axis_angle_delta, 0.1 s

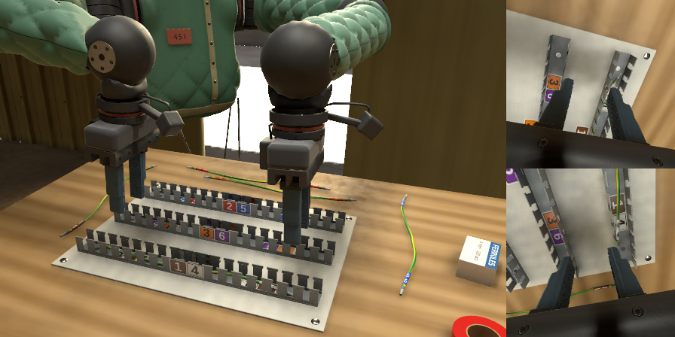R 763 -385 872, -4 -4 -100, 64 -77 1, 40. L 958 -223 875, 10 -3 -99, 66 -75 9, 40. Camera 1369 -534 1177, -79 47 -40, 51 86 1

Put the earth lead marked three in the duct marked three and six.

right position: -2.9 4.3 0.0; rotation: 0.80 -0.43 0.42 1.1
left position: -2.8 4.4 -0.1; rotation: 0.14 0.63 0.77 2.5
